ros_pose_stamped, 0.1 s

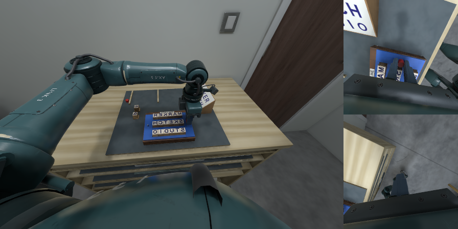R 353 -431 159, 1 0 -100, -56 -83 -1, 0. L 441 16 65, 1 0 -100, -95 -30 -1, 16. Base. Head 12 46. Camera 108 17 432, 68 15 -72, 21 -98 0
right_pose: {position: {x: 0.3532, y: -0.4311, z: 0.1594}, orientation: {x: -0.956, y: 0.295, z: -0.005, w: 0.002}}
right_gripper: {position: 0.0000}
left_pose: {position: {x: 0.4410, y: 0.0164, z: 0.0653}, orientation: {x: -0.808, y: 0.590, z: -0.005, w: 0.004}}
left_gripper: {position: 0.0163}
base: {forward: 0.0000, left: 0.0000, turn_left: 0.000}
head: {pan: 0.215, tilt: 0.798}

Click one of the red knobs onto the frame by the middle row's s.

left_pose: {position: {x: 0.4411, y: 0.0165, z: 0.0596}, orientation: {x: -0.808, y: 0.590, z: -0.005, w: 0.004}}
left_gripper: {position: 0.0000}
